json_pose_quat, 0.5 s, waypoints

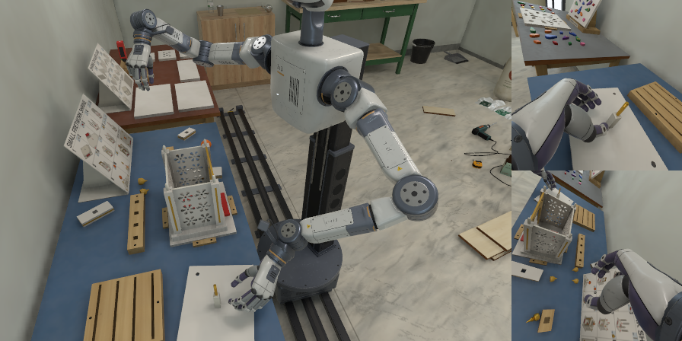R 499 -380 388, 0 0 -100, 64 77 0, 42, tips 15 18 124, 24 75 126, 6 75 125, -10 40 66, -22 40 59. L 567 374 85, 67 -41 -62, -53 -85 0, 37, tips 15 -21 124, 21 -73 126, 4 -73 125, -13 -73 122, -28 -75 109. Base. Camera 764 817 895, -41 -67 -63, -85 53 -1
{"right": {"position": [0.499, -0.380, 0.388], "rotation": [0.001, -0.341, -0.940, -0.002], "gripper": 0.042, "thumb": [0.015, 0.018, 0.124], "index": [0.024, 0.075, 0.126], "middle": [0.006, 0.075, 0.125], "ring": [-0.010, 0.040, 0.066], "little": [-0.022, 0.040, 0.059]}, "left": {"position": [0.567, 0.374, 0.085], "rotation": [0.119, 0.866, -0.246, 0.419], "gripper": 0.037, "thumb": [0.015, -0.021, 0.124], "index": [0.021, -0.073, 0.126], "middle": [0.004, -0.073, 0.125], "ring": [-0.013, -0.073, 0.122], "little": [-0.028, -0.075, 0.109]}, "base": [0.000, 0.000, 0.000]}

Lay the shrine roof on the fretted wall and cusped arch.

{"right": {"gripper": 0.043, "thumb": [0.015, 0.017, 0.124], "index": [0.023, 0.076, 0.126], "ring": [-0.010, 0.040, 0.065], "little": [-0.021, 0.040, 0.058]}, "left": {"position": [0.584, 0.363, 0.075], "rotation": [0.118, 0.866, -0.246, 0.418], "gripper": 0.027, "thumb": [0.015, -0.027, 0.124], "index": [0.021, -0.069, 0.125], "ring": [-0.013, -0.070, 0.122], "little": [-0.028, -0.072, 0.109]}}
